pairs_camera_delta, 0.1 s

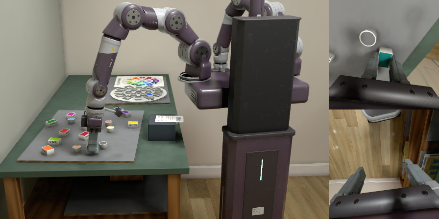R 272 -83 1986, 0 95 32, -98 6 -18, 94. L -266 135 1465, -13 95 29, 19 31 -93, 28. Base. Camera 637, 0 -95 -32

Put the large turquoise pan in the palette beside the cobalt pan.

R: position x=+0 y=+0 z=+0 rotation rx=-0.1 ry=+0.0 rz=+0.0 | L: position x=+2 y=-24 z=+2 rotation rx=+0.0 ry=+1.4 rz=+0.4 grip=-5 | base forward=+0 left=+0 turn_left=+0.0
